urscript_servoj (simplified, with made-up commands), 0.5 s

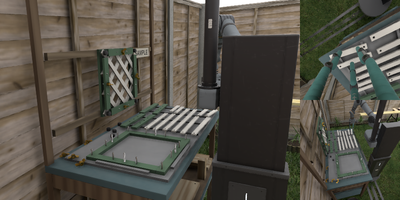R joints -26 -5 49 103 -8 33 -81, 527 264 82, 0 0 -100, -97 -23 0, 56. Torso joints 866. Base. Camera -1057 -26 476, 89 40 -22, 41 -91 -1
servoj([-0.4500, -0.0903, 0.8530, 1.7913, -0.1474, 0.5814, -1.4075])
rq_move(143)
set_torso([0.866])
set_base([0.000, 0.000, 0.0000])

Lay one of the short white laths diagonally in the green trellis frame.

servoj([-0.4232, -0.1069, 0.9042, 1.7615, -0.1406, 0.5504, -1.5266])
rq_move(153)
